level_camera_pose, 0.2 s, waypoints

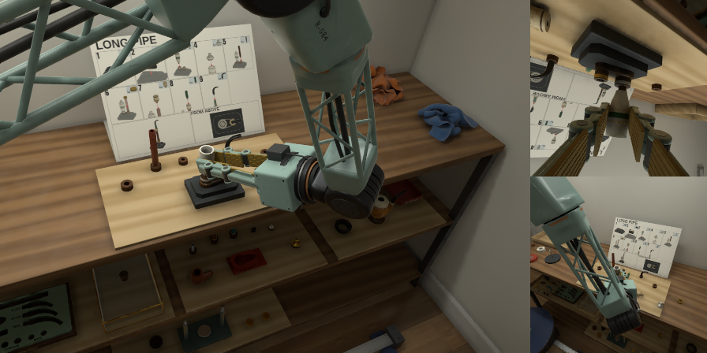R -58 612 710, -78 34 52, -56 0 -83, 32. Camera 732, 6 67 74, 100 -9 0
R485653428422534552444500417032

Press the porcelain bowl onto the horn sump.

R485655428422534552444500417000
